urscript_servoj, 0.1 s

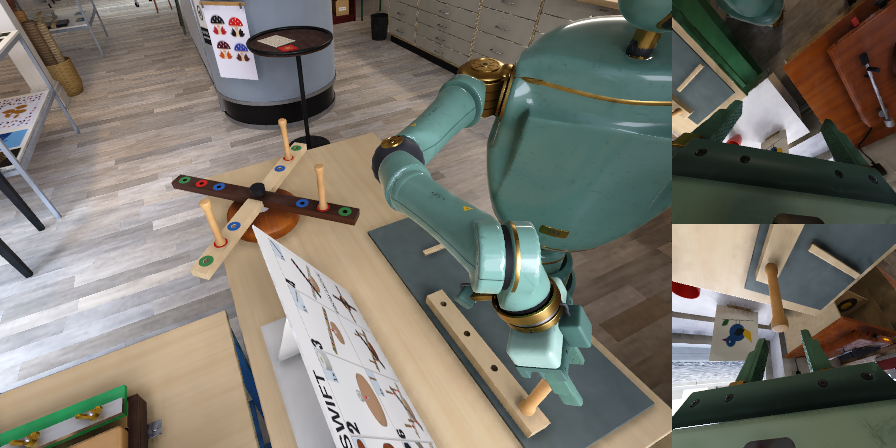R joints 95 20 -71 69 -104 90 112, 614 -9 164, 1 61 -80, -100 3 1, 46. L joints 148 65 -108 112 164 -131 95, 421 326 278, 0 0 -100, 0 100 0, 110. Torso joints 239. Base. Camera 909 -167 625, -63 -36 -69, -45 89 -5
servoj([1.6641, 0.3436, -1.2337, 1.2064, -1.8153, 1.5687, 1.9501]) # right
rq_move(148) # right
servoj([2.5758, 1.1284, -1.8931, 1.9551, 2.8612, -2.2907, 1.6651]) # left
rq_move(0) # left
set_torso([0.239])
set_base([0.000, 0.000, 0.0000])

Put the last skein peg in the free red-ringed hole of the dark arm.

servoj([1.6625, 0.3430, -1.2336, 1.2054, -1.8165, 1.5650, 1.9508]) # right
set_base([0.000, 0.000, 0.0003])
